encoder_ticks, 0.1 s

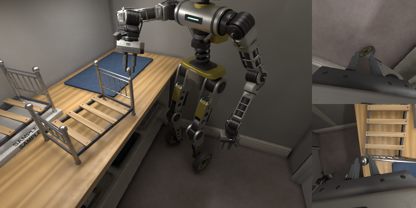R joints 85 18 -76 90 -107 86 -144, 505 9 1067, 28 20 -94, 57 -82 0, 25. L joints -32 18 -2 64 -153 32 -146, 49 350 513, 0 0 -100, 71 -71 0, 30. Torso joints 471. Base. Camera 846 651 1430, -48 -63 -62, -79 61 0
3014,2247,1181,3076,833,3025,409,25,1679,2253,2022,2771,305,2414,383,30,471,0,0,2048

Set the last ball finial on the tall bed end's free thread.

3010,2246,1178,3075,830,3023,410,0,1679,2253,2022,2771,305,2413,383,30,471,0,0,2048
